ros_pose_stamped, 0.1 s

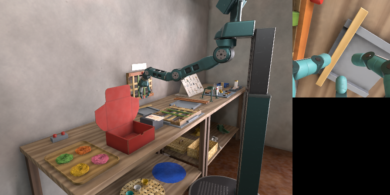R 725 -174 123, 9 -5 -99, -88 46 -10, 37, tips 0 -27 152, 23 13 152, -23 13 152. Base. Camera 32 1280 492, 40 -89 -23, -91 -41 -3
pose: {position: {x: 0.7248, y: -0.1738, z: 0.1233}, orientation: {x: -0.520, y: 0.853, z: -0.045, w: 0.027}}
gripper: {position: 0.0366}
thumb: {thumb_x: 0.0000, thumb_y: -0.0267, thumb_z: 0.1521}
index: {index_x: 0.0232, index_y: 0.0134, index_z: 0.1525}
middle: {middle_x: -0.0228, middle_y: 0.0132, middle_z: 0.1524}
base: {forward: 0.0000, left: 0.0000, turn_left: 0.000}

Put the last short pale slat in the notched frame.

pose: {position: {x: 0.7249, y: -0.1738, z: 0.1007}, orientation: {x: -0.520, y: 0.853, z: -0.045, w: 0.027}}
gripper: {position: 0.0367}
index: {index_x: 0.0233, index_y: 0.0133, index_z: 0.1524}
middle: {middle_x: -0.0230, middle_y: 0.0131, middle_z: 0.1524}
